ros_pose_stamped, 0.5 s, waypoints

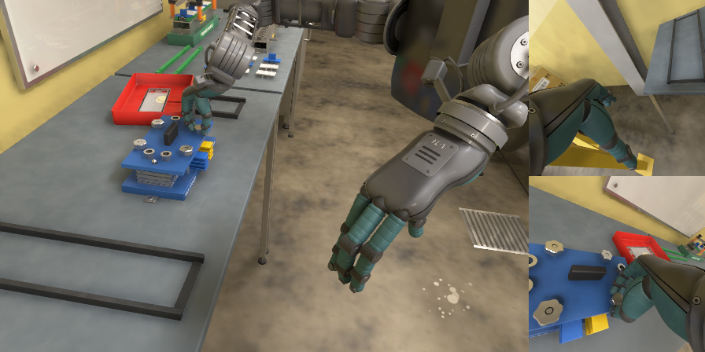R 453 -364 85, 1 2 -100, 21 -98 -1, 20, tips 11 29 124, 23 60 124, 9 66 126, -10 43 56. L 499 236 231, 0 0 -100, -100 0 0, 96, tips 15 12 123, 21 -106 124, 4 -106 125, -12 -107 122. Base. Camera 792 432 533, -46 -69 -56, -85 53 5
right_pose: {position: {x: 0.4528, y: -0.3642, z: 0.0855}, orientation: {x: -0.994, y: -0.107, z: -0.004, w: 0.007}}
right_gripper: {position: 0.0197}
right_thumb: {thumb_x: 0.0112, thumb_y: 0.0286, thumb_z: 0.1237}
right_index: {index_x: 0.0234, index_y: 0.0603, index_z: 0.1244}
right_middle: {middle_x: 0.0089, middle_y: 0.0663, middle_z: 0.1260}
right_ring: {ring_x: -0.0099, ring_y: 0.0430, ring_z: 0.0557}
left_pose: {position: {x: 0.4993, y: 0.2364, z: 0.2309}, orientation: {x: -0.707, y: 0.707, z: 0.000, w: 0.002}}
left_gripper: {position: 0.0960}
left_thumb: {thumb_x: 0.0151, thumb_y: 0.0120, thumb_z: 0.1231}
left_index: {index_x: 0.0211, index_y: -0.1057, index_z: 0.1242}
left_middle: {middle_x: 0.0040, middle_y: -0.1062, middle_z: 0.1253}
left_ring: {ring_x: -0.0125, ring_y: -0.1069, ring_z: 0.1215}
base: {forward: 0.0000, left: 0.0000, turn_left: 0.000}

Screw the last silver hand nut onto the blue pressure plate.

right_pose: {position: {x: 0.4455, y: -0.3688, z: 0.0829}, orientation: {x: -0.999, y: -0.032, z: 0.004, w: 0.004}}
right_gripper: {position: 0.0028}
right_thumb: {thumb_x: 0.0176, thumb_y: 0.0504, thumb_z: 0.1165}
right_index: {index_x: 0.0224, index_y: 0.0543, index_z: 0.1224}
right_middle: {middle_x: 0.0062, middle_y: 0.0528, middle_z: 0.1202}
right_ring: {ring_x: -0.0099, ring_y: 0.0430, ring_z: 0.0556}
left_pose: {position: {x: 0.4962, y: 0.2348, z: 0.2291}, orientation: {x: -0.707, y: 0.707, z: 0.000, w: 0.000}}
